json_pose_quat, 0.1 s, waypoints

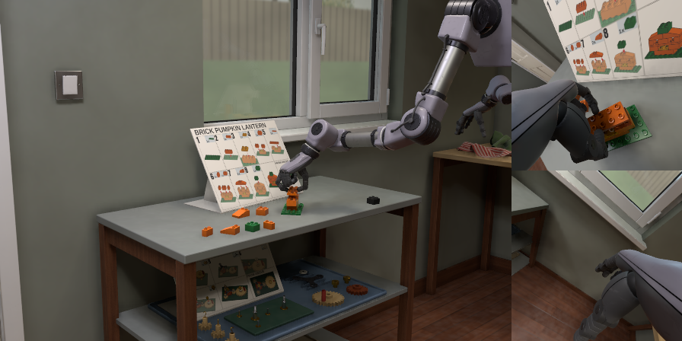R 364 -428 198, 0 0 -100, 100 0 0, 96, tips 15 -12 123, 26 105 124, 5 106 125, -16 106 122, -40 102 103. L 459 504 60, -4 -3 -100, -63 -77 5, 15, tips 15 -25 109, 23 -65 110, 5 -45 63, -12 -43 55, -28 -40 51. Base. Camera -871 1781 477, 75 -63 -18, -64 -77 0
{"right": {"position": [0.364, -0.428, 0.198], "rotation": [0.000, -0.707, -0.707, 0.000], "gripper": 0.096, "thumb": [0.015, -0.012, 0.123], "index": [0.026, 0.105, 0.124], "middle": [0.005, 0.106, 0.125], "ring": [-0.016, 0.106, 0.122], "little": [-0.040, 0.102, 0.103]}, "left": {"position": [0.459, 0.504, 0.060], "rotation": [0.021, 0.941, -0.337, -0.012], "gripper": 0.015, "thumb": [0.015, -0.025, 0.109], "index": [0.023, -0.065, 0.110], "middle": [0.005, -0.045, 0.063], "ring": [-0.012, -0.043, 0.055], "little": [-0.028, -0.040, 0.051]}, "base": [0.000, 0.000, 0.000]}

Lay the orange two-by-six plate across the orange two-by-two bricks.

{"right": {"position": [0.364, -0.429, 0.197]}, "left": {"position": [0.459, 0.504, 0.054], "rotation": [0.020, 0.940, -0.340, -0.012], "gripper": 0.000, "thumb": [0.018, -0.045, 0.100], "index": [0.022, -0.045, 0.099], "middle": [0.005, -0.044, 0.064], "ring": [-0.012, -0.042, 0.056], "little": [-0.027, -0.039, 0.052]}}
